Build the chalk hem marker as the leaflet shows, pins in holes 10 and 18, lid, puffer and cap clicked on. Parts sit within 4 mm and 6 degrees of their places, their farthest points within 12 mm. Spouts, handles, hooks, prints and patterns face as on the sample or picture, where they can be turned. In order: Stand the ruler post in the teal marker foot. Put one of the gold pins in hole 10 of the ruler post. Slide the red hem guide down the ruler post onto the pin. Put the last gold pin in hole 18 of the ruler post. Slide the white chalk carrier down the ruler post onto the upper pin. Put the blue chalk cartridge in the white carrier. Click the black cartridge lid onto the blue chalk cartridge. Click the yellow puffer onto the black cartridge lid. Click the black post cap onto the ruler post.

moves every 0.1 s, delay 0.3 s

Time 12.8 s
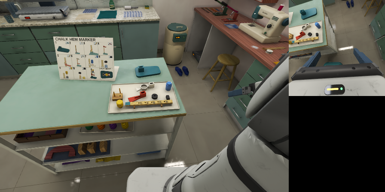C548 R597601338489581558599511505110e531519257

hold
B500500497
B500500488
B500500473
B500500456
R501500499 B500500440
B500500426
B500500414
R501500500 B500500404
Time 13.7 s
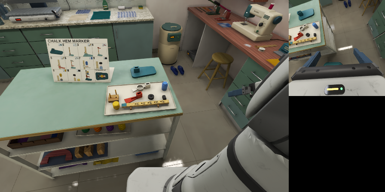C548 R597601338489581558599511505110e531519257

B500500396
B500501391
B500500388
R500500500500501500500 B501500388
B500502393
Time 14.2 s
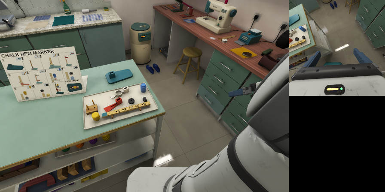C548 R598601338489581558599511505110e531519257

B499502401
B501501412
B501501425
B499504440
R496498497 B500502457
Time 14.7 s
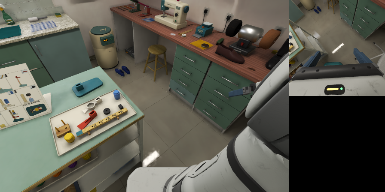C548 R598600338489581558599511504110e531519257

R500501501500499500500 B501502473
B508502485
R498499500 B519502490
B531502491
B539502491
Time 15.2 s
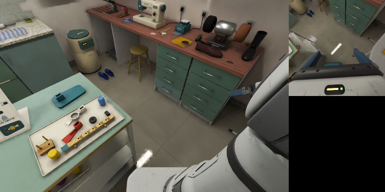C548 R597601338488581558599511505110e531519258

B543501491
B542501491
R500500500 B537501491
B528501491
B516501490
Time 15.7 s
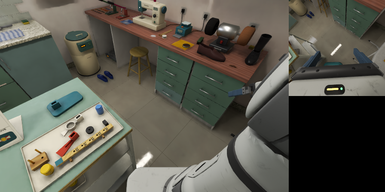C548 R597601338489581558599511505110e531519257

B506501493
B503501502
B505500517
B508501534
R499501502 B509500550
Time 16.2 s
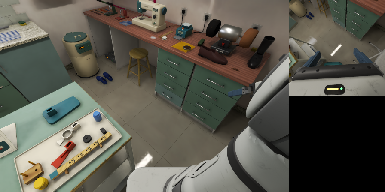C548 R597601338489581558599511505110e531519258

R499500500 B511501565
B513501577
B515501587
R499500502 B516500592
B517501601
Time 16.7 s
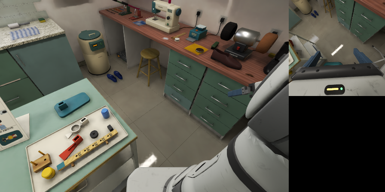C548 R597601338488581558599511505110e531519258

B519502605
B516499604
B516500605
B517504599
B514501591
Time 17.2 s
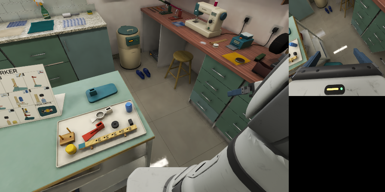C548 R597601339489581558599511505110e531519257

B511499587
B513504574
B510503564
B507501553
R506500495 B506503542
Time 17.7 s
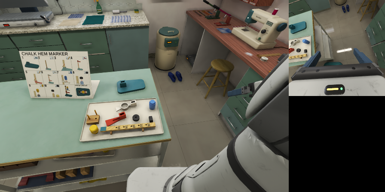C548 R597601339488581558599511505110e531519257

R498500501 B504503528
hold
hold
R501499498
hold
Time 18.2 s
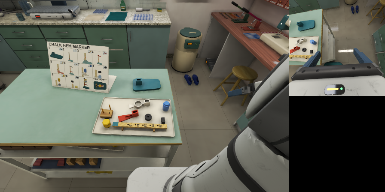C548 R597601338489581558599511505110e531519257

hold
hold
R499500500
hold
hold
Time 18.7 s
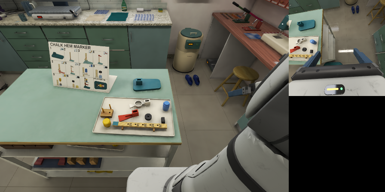C548 R597601338489581558599511505110e531519257

hold
R499500500 B500500500
R494503503500498500500
R486507506501495500500
R473513510502491500500
R462519514502487500500
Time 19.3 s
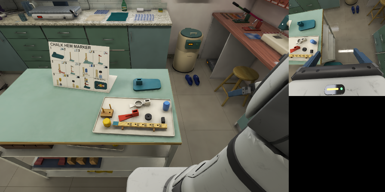C548 R597601338488581558599511505110e531519257

R454522515502485500500
R451524515502484500500
R448524513502483500500
R448524511502482500460
R448523510501482501460
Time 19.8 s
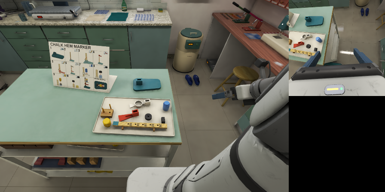C548 R579610345477579557596510525110e532519257

R448523508501482501460
R447524507501481500460
R447524505501481500460
R447523503500481500460
R448523501500481500465
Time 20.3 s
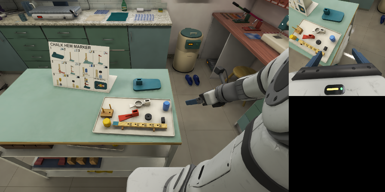C548 R552622350460578548584509554090e536519261

R448524500501480499500
R448524498501480499500
R448524496501480499500
R449523495501481499500
R450523494501481498500
